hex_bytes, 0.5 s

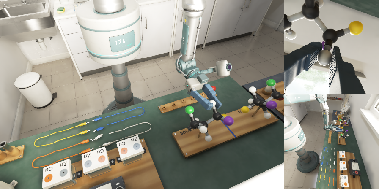R 272 503 399, 34 10 -94, 94 1 34, 20. Base. Camera 683, -3 73 68, 100 4 0

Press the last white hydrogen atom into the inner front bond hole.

7F68027F580A80280382C7FB801803
